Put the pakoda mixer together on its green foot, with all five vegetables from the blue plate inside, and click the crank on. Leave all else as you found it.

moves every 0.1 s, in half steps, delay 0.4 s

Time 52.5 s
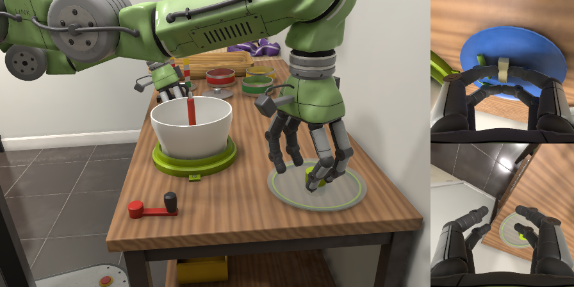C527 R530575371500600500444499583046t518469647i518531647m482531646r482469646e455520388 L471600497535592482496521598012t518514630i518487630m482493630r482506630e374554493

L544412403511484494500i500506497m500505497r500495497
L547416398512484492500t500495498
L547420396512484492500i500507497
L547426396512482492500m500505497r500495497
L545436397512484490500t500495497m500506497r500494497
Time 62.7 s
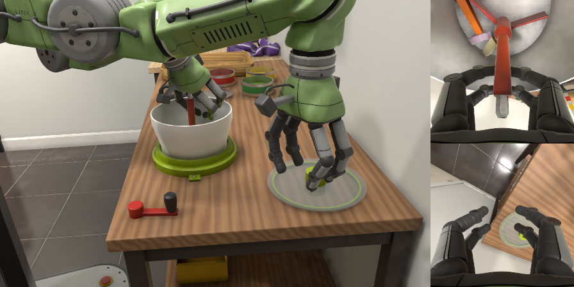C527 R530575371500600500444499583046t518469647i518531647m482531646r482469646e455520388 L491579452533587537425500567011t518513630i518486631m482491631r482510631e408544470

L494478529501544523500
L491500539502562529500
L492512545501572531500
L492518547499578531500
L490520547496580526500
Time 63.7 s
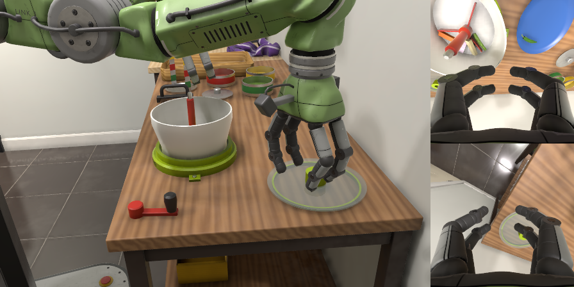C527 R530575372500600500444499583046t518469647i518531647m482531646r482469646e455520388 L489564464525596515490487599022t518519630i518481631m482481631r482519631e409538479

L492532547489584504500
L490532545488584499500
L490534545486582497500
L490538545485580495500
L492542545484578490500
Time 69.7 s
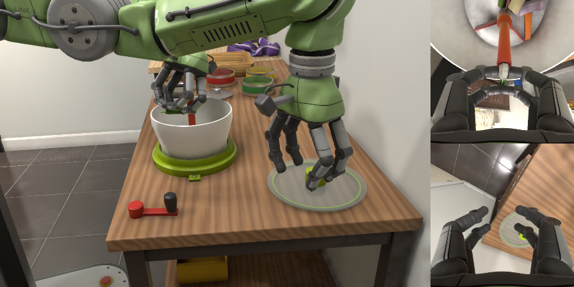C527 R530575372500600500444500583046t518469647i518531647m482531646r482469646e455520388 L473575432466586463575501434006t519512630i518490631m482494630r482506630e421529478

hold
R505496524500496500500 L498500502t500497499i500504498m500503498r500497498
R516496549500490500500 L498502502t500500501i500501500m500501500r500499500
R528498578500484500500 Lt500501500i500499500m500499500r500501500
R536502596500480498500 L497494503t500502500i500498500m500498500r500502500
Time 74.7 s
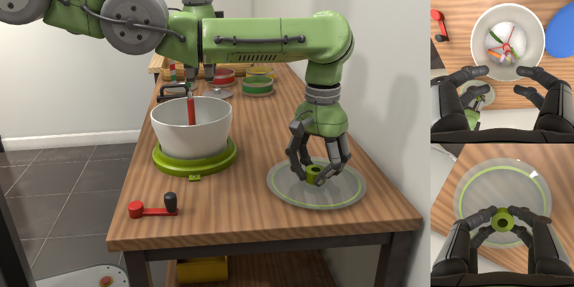C527 R544596404500600500426500567017t519484646i518517646m482518646r482483646e467521402 L490558438500600500505500600041t519529631i518472631m482471631r482528631e425523469

R496428501
R498450502r500516494
R498474502
hold
hold
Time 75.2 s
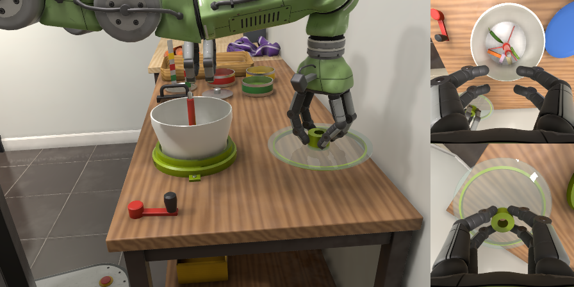C527 R544577404501600500426500567016t519485646i518517646m482518646r482484645e466516401 L490558439500600500505500600041t519529631i518472631m482471631r482528631e425524469

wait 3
R496496501 L493498503
hold
L496498501
R498496502
hold
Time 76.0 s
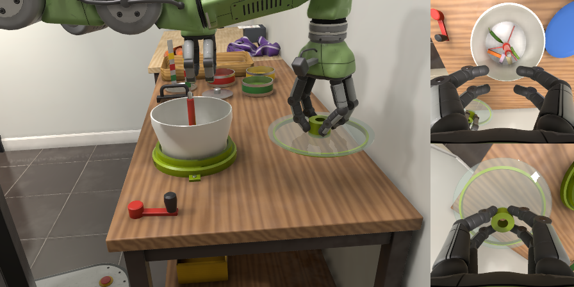C527 R544571404500600500426500567016t519485646i518517646m482518646r482484645e466513402 L490558439500600500505500600041t519529631i518472631m482471631r482528631e425524469

hold
B495495500
B487486500
B476476500
B467467500
B460461500
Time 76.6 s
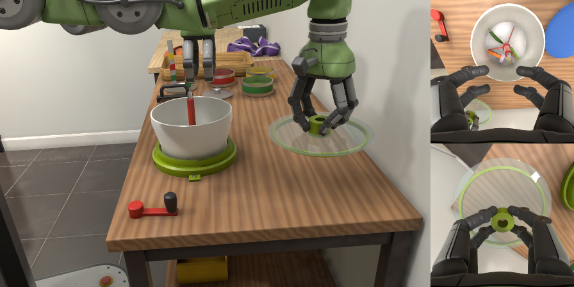C527 R544571404500600500426500567016t519485646i518517646m482518646r482484645e466513402 L490558439500600500505500600041t519529631i518472631m482471631r482528631e424524469

B456456499
B454454499
Rt499513495i501481492m501482493r501515495 B455454500
B458457500
B463463500
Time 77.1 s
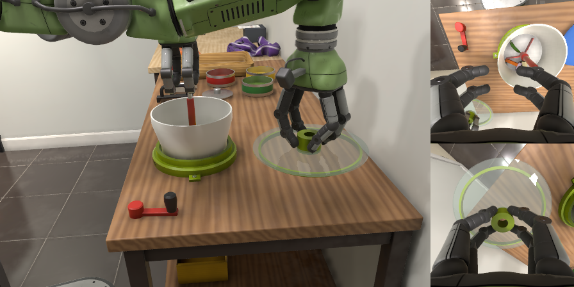C527 R534571386500600500426500567016t519485646i518517646m482518646r482484645e457514385 L480558419500600500505500600041t519529631i518472631m482471631r482528631e416524453

B470470500
B478478500
B488488500
hold
hold
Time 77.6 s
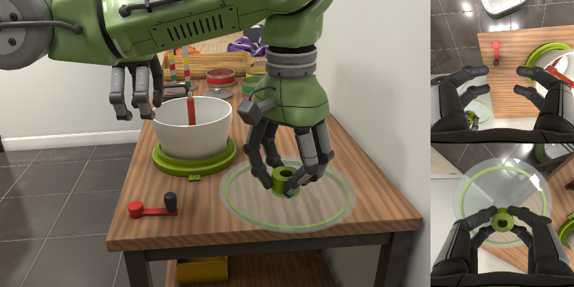C527 R520571357500600500426500567016t519485646i518517646m482518646r482483646e444513357 L466558391500600500505500600041t519529631i518472631m482471631r482528631e402524425

hold
hold
hold
hold
hold
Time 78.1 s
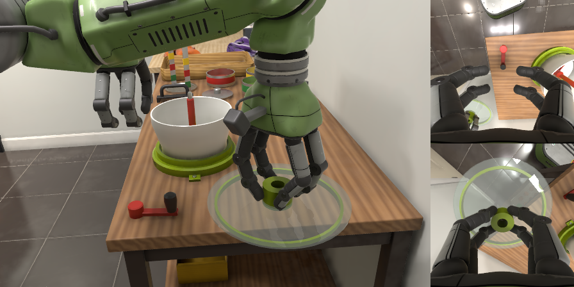C527 R517571353500600500426500567016t519485646i518517646m482518646r482483646e440513350 L464558387500600500505500600041t519529631i518472631m482471631r482528631e398524417

hold
hold
hold
L495522503
L494550501e493528505
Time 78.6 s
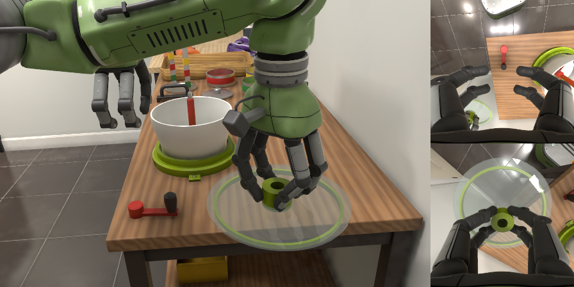C527 R517571352500600500426500567016t519485646i518516646m482518646r482483646e439514349 L463558386500600500505500600041t519529631i518472631m482471631r482528631e398524417

L495582503e484536507
Rt499514494i501481492m501483493r501515494 L497600505
L496604507
Ri501481492m501483493r501515494 L496594507
Ri501481492m501483493r501515494 L497572505
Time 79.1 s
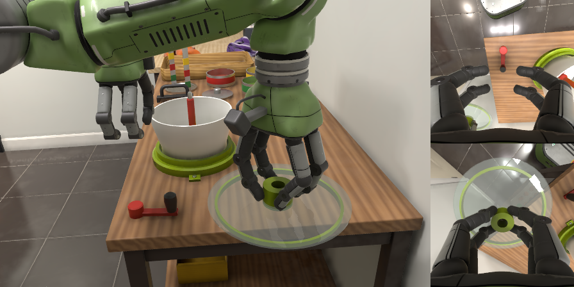C527 R517571352500600500426500567016t519485646i518516646m482518646r482483646e439513349 L463565387500600500505500600041t519529631i518472631m482471631r482528631e397527417

Ri501481492m501483493r501515494 L497548503
Ri501481492m501483493r501515494 L498524502
Ri501481492m501483493r501515494
Ri501481492m501483493r501515494
Ri501481492m501483493r501515494
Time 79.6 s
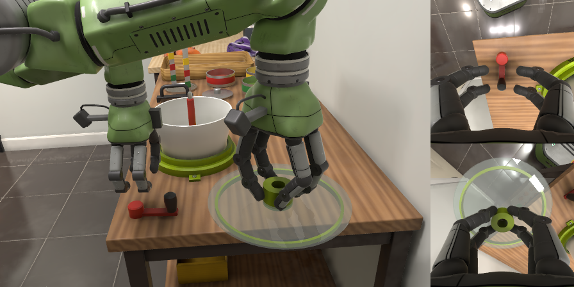C527 R517571352500600500426500567016t519485646i518516646m482518646r482483646e440514349 L463588388500600500505500600041t519529631i518472631m482471631r482528631e393536420

Ri501481492m501483493r501515494 L498500502
Ri501481492m501483493r501515494 L498518500500498500500
Ri501481492m501483493r501515494 L497538497500496500500
Ri501481492m501483493r501515494 L496548499
Ri501481492m501483493r502515494 L498548502
Ri501481492m502483493r502515494 L498540502
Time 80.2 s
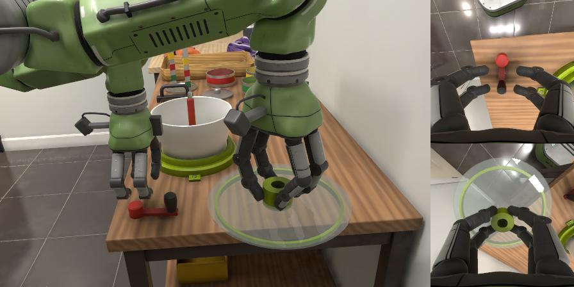C527 R517571352500600500426500567016t519485646i518516646m482518646r482483646e440514349 L463591388500600500505500600041t519529631i518472631m482471631r482528631e393537420

Ri502481492m502483493r502515494 L498532502
Ri502481492m502483493r502515494 L498518502
Ri502481492m502483493r502515494
Ri502481492m502483493r502515494
Ri502481492m502483493r502515494
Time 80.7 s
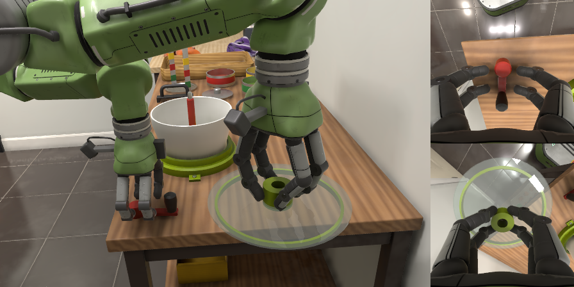C527 R517571352500600500426500567016t519485646i518516646m482518646r482483646e440514349 L463602387500600500503500600041t519529631i518472631m482471631r482528631e393538420

Ri502481492m502483493r502515494 Lt500494500i500503500m500503500r500497500
Ri502481492m502483493r502515494 Lt500492500i500505500m500505500r500495500
Ri502481492m502483493r502515494 Li500505500m500505500r500495500
Ri502481492m502483493r502515494 Li500505500m500505500r500495500
Ri502481492m502483493r502515494 Li500505500m500505500r500495500
Ri502481492m502483493r502515494 Li500505500m500505500r500495500
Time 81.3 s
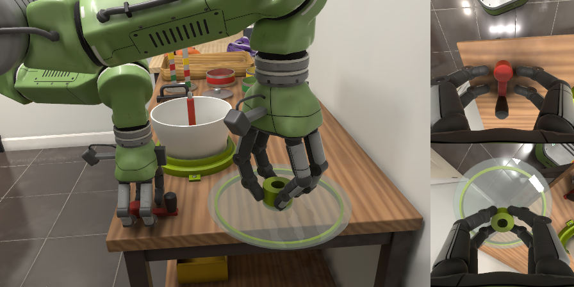C527 R517571352500600500426500567016t519485646i518516646m482518646r482483646e440514349 L463604387500600500503500600041t519529631i518472631m482471631r482528631e392539420

Ri502481492m502483493r502515494 Lt500498500i500505500m500505500r500495500
Ri502481492m502483493r502515494 Lt500502500i500500499m500505500r500495500
Ri502481492m502483493r502515494 Lt500502499m500505500r500495500
Ri502481492m502483494r502515495 Li500499499m500505500r500495500
Ri502481492m502483494r502515495 Lm500505500r500495500
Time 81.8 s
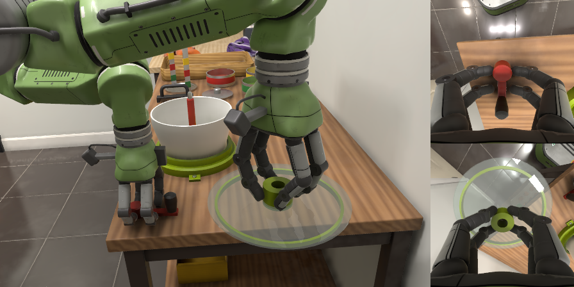C527 R517571352500600500426500567016t519485646i518516646m482518646r482483646e440514349 L463604387500600500503500600026t519521631i518479631m482480631r482520631e392539420

Ri502481492m502483493r502515494 Lm500505500r500498500
Ri502481492m502483493r502515494 Lt500495499i500504499m500504498r500496498
Ri502481492m502483493r502515494 Lt500494499i500506498m500505497r500495497
Ri502481492m502483493r502515494 Lm500505496
Ri502481492m502483493r502515494 Lr500494497
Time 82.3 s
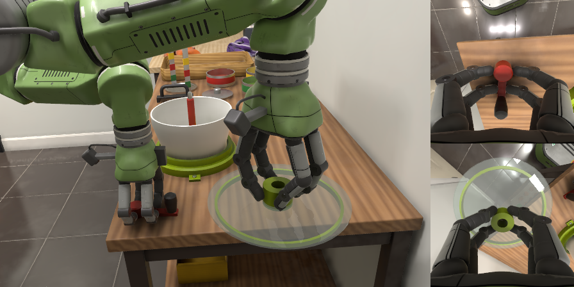C527 R517571352500600500426500567016t519485646i518516646m482518646r482483646e440514349 L463604387500600500503500600028t519523630i518479630m482486631r482514631e392539420

Ri502481492m502483493r502515494 L496496501t500496498i500506497m500506496r500493496
Ri502481492m502483493r502515494 L496478501i500507497m500507496
Ri502481492m502483493r502515494 L497452503t500495498i500508497m500508496r500492496
Ri502481492m502483493r502515494 L497424512
R495494505i502481492m502483493r502515494 L494408525500502500500t500494497i500509496m500510495r500490495
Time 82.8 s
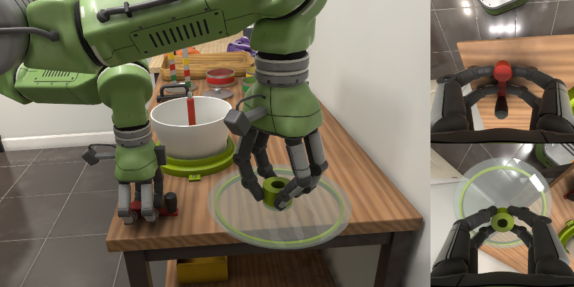C527 R517571352500600500426500567016t519485646i518517646m482518646r482483646e440514349 L463604387500600500503500600024t519520630i518480630m482487630r482513631e392539420

R486488528i502481492m502483493r502515494 L491402551
R476480554t499515494i502481492m502483493r502515494 L487404577502504500500t500493497i500511495m500511494r500489494
R463472586i502481492m502483493r502515494 L483418599502506502500
R457466605i502481492m502483493r502515494 L482432613500506502500t500493496m500512493r500488493
R452462616i502481492m502483493r502515494 L480446620500506502500
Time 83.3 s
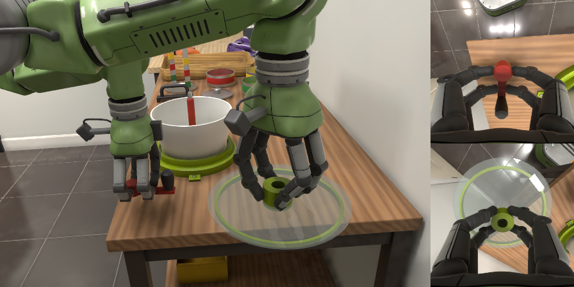C527 R517571352500600500426500567016t519485646i518517646m482518646r482483646e439514350 L463591390501600500504500600023t519520630i518481630m482487630r482513630e392538421

R452464616i502481492m502483493r502515494 L479456624502506500500
R452464616i502481492m502483493r502515494 L478464626502508500500
R452466616i502481492m502483493r502515494 L480470627502508500500
R454466617500498500500i502481492m502483493r502515495 L480476629502508502500
R454468617i502481492m502483493r502515494 L480480631502506502500
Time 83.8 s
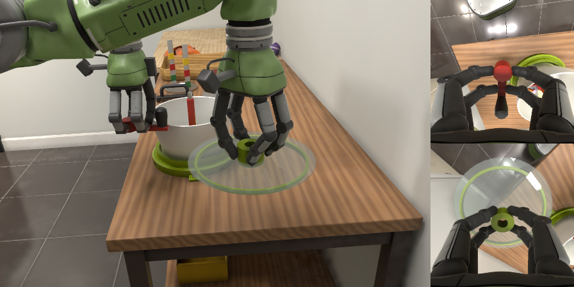C527 R508564374501600500426501567016t519485646i518517646m482518646r482483646e433515359 L459571414501600499508501600022t519519630i518481630m482487630r482513630e387535431

R452470616i502481492m502483493r502515494e492476556 L478484630502506500500
R450472618i502481492m502483493r502515494 L478488630502506500500
R452474618502498500500i502481492m502483493r502515494 L478490628502508500500
R452482614i502481492m502483493r502515494 L479494626504508501500
R457488603i502481492m502483493r502515494 L480494620502506500500
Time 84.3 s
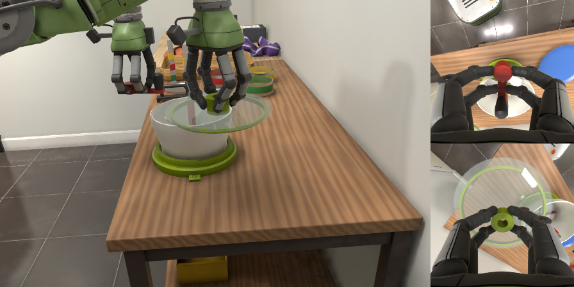C527 R497556404501600499425501566016t519485646i518517646m482518646r482483646e429512372 L454564447500600499515501599022t519519630i518481630m482487630r482513630e382529443

R463500584i502481492m502483493r503515494 L482498609502506500500
R476516552i502481492m503483493r503515494 L486498583
R489528524i502481492m503483493r503515494 L490498557
R497522503i503481492m503483493r503515494 L494496525502502498500t499494497i500510495m500510495r500490495
Ri503481492m503483493r503515494 L497498505t499496498i500508496m500508496r500492496
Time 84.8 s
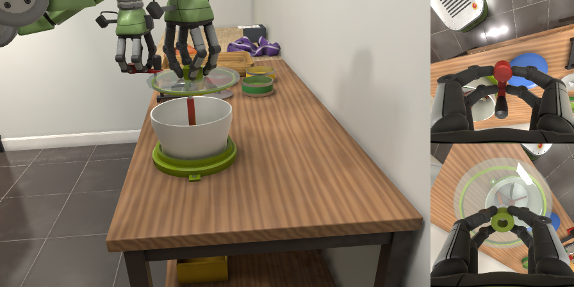C527 R485551435500600499425501566016t519485646i518517646m482518646r482484646e427507387 L449562480500600499521501598022t519519630i518481630m482487630r482513630e381525454

R497498493i503481492m503483493r503515494
Ri503481492m503483493r503514494
Ri503481492m503483493r503514494
Ri503481492m503483493r503514494
Ri503481492m503483493r503514495 L499498496
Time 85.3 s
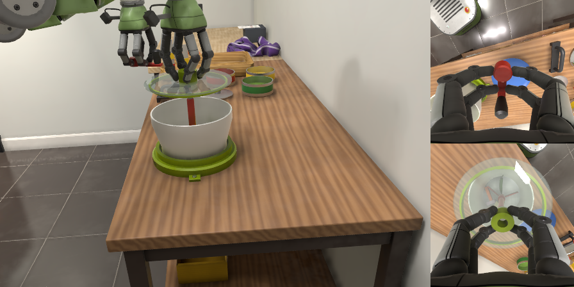C527 R482556443500600500425500566016t519485646i518517646m482518646r482484646e426509392 L447562493500600500523500597023t518520630i518481630m482487631r482513630e382524459

R499498494i503481492m503483493r503514495 L502498492
Ri503481492m503483493r503514495
Rt498515493i503481492m503483493r503514495
Ri503481492m503483493r503514495
Ri503481492m503483493r503514495
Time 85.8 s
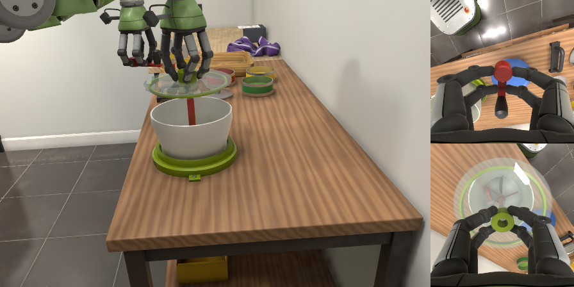C527 R482556443500600500425500566016t519485646i518517646m482518646r482484646e426509391 L447562494500600500523500597023t518520630i518481630m482487631r482513630e382524459

R498504498i503481492m503483493r503514495
R501522496i503481492m503483493r503514495
R501538494i503481492m503483493r503514495
R501542494i503481492m503483493r503514495
R499538496i503481492m503483493r503514495
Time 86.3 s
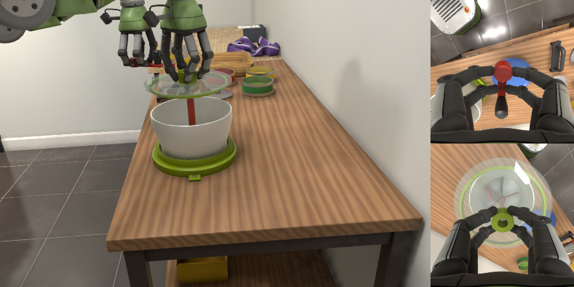C527 R482556442500600500425500566016t518485646i518517646m482518646r482483646e426509391 L448563493500600500523500597023t518520630i518481630m482487631r482513630e382524459

R499534496i503481492m503483493r503514495
R497534495i503481492m503482493r503514495
R497532497i503481492m503482493r503514495
R498524498i503481492m503482493r503514495
R498512498i503481492m503483493r503514495
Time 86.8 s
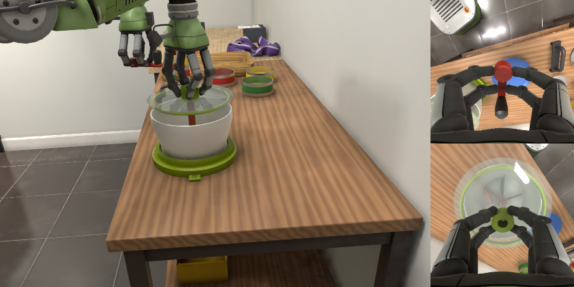C527 R483564442500600500425500566016t518485646i518517646m482518646r482484646e426513391 L448563493500600500523500597023t518520630i518481630m482487631r482513630e382524459

Ri503481492m503483493r503514495
Ri503481492m503482493r503514495
Ri503481492m503482493r503514495
Rt500509496i502488495m502489496r502509497
R498502498t500502500i500498500m500498500r500502500 Lt500494497m500507497
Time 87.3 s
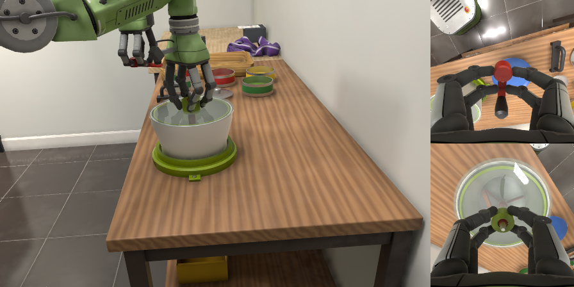C527 R483571442500600500425500566016t518485646i518517646m482518646r482484646e425516390 L447563493500600500523500597023t518520630i518481630m482487631r482513630e382524459

R498504498t500499500i500501500m500501500r500499500
Rt500499500i500501500m500501500r500499500
Rt500498500i500501500m500502500r500498500
Rt500498500i500502500m500502500r500497500
Rt499491500i500508500m500508500r500492500
Rt499484500i500515500m500515500r500485500
Rt500483500i500516500m500516500r500484500
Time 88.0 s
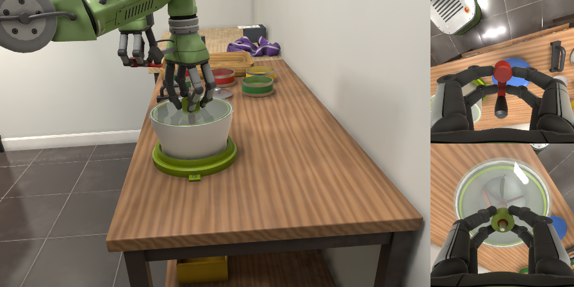C527 R483572442500600500425500566019t519483646i518519646m482520646r482482646e425517390 L447562493500600500523500597023t518520630i518481630m482487631r482513630e382524459

Rt500487500i500514500m500514500r500486500
R499492496t500497500i500510500m500510500r500491500
R499464496t500503500
R497438493t500505501i500499501m500498501r500502501 L504494491
R496430483500502500500i500494501m500493501r500506501e504484501 L517488471500504500500e512484492
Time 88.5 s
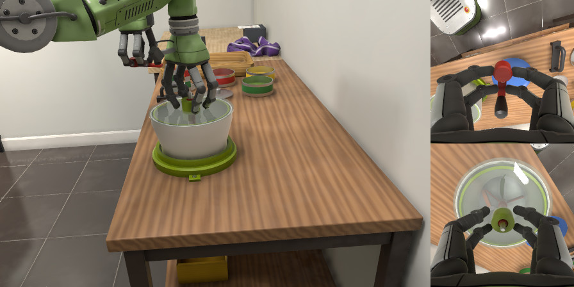C527 R483572442500600500425500566045t518469646i518529646m482531646r482470646e425517390 L447563493500600500523500597023t518520630i518481630m482487631r482513630e382524459

R492448459500506500500t500502500m500492500 L534482446500506500500
R488478422500512500500i500495500m500494500r500504500 L552476423500510500500
R486508388500518502500r500502500 L563472407500512500500
R485530374500522502500 L568470402500512500500m499508496r499492496
R483544373500522502500 L569474400500512500500i499509496m499509496r499491495
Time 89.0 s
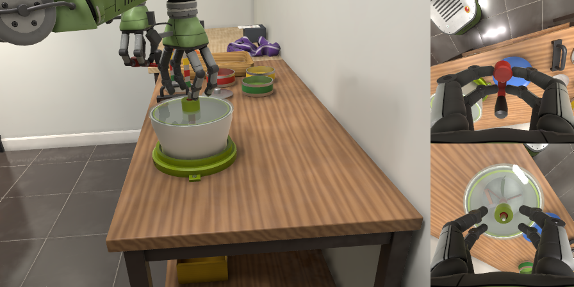C527 R483562441501600500425500566052t518468647i518536647m482537647r482464647e425514390 L449562491500600500524500597023t518520630i518481630m482487631r482513630e383523458

R483554382498520502500 L568476402500512498500t501493496i499510495m499510495r499490494
R485556400498516502500 L568480402500512498500t501492496i499512495m499511495r499488494
R490552432498512502500 L570484403500512498500t500492496i499512495m499511494r499488494
R494542464 L567492408498512498500m499511494
R497522485 L558502421498510498500m499511494r499488493
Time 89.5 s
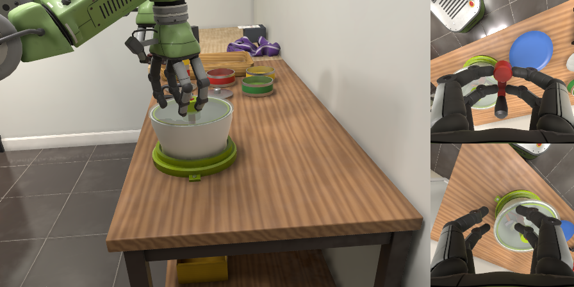C527 R479564415501600501436500577046t518469646i518531647m482531647r482468647e417524373 L465556468499600500534500594023t518520630i518481630m482487631r482513630e394517452

Re495488495 L542516440498508498500e532470474
Re500484500 L522528466e514486485
L505530487
L498518500
hold
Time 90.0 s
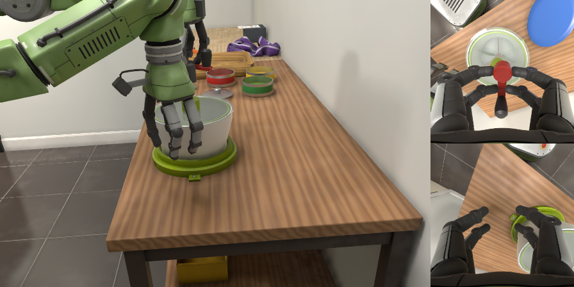C527 R477575399500600500443500582046t518469646i518531647m482531647r482468647e411532365 L483553444499600501543500590022t518519629i518481630m482487631r482513631e409512442

L498500502
hold
hold
hold
L495498503
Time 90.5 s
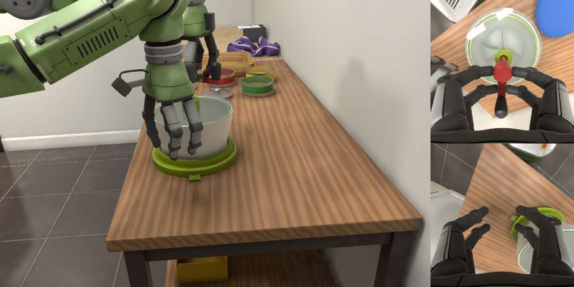C527 R477575399500600500443500582046t518469646i518531647m482531647r482468647e411530364 L486558439500600500545500589022t518519629i518481630m482487631r482513631e410511440

hold
hold
hold
L496518501498500498500
L495538503497500493500
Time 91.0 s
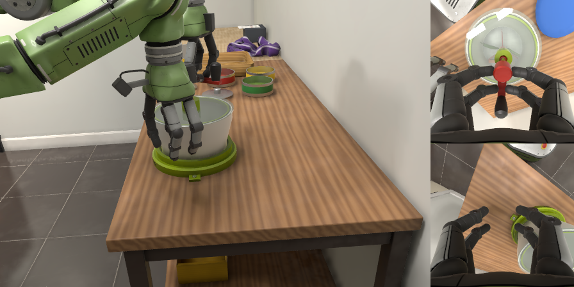C527 R477575399500600500443500582046t518469646i518531647m482531647r482468647e411530364 L486558440500600500545500589022t518519629i518481630m482487631r482513631e410511440

L495542503
L498530502
L498526502
L498522500
L498512500
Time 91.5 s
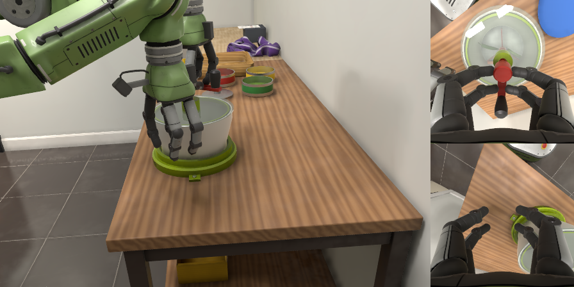C527 R477575399500600500443500582046t518469646i518531647m482531647r482468647e411530364 L486564440503600499545500589022t518519629i518481630m482487631r482513631e409514441

hold
hold
L496504501t500494497i499509496m499509495r499491495
L496506501t500498499i500503499m500503499r500497499
Lt500501500i500500501m500499500r500501500
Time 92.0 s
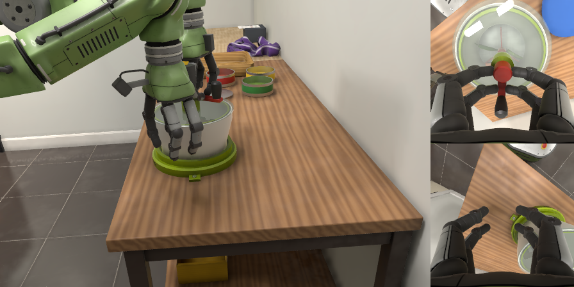C527 R477575399500600500443500582046t518469646i518531647m482531647r482468647e411530364 L486569440503600499545499589022t518519629i518481630m482487631r482513631e408518441

Lt500501500i500499500
Lt500502500i500498500m500498500r500503500
Lt500502500i500498500m500497500r500503500
Lt500506500i500494500m500492500r500508500
L498494500t500504501m500490500r500510500
L498472500502500502500t500501501i500497501m500492500r500508500
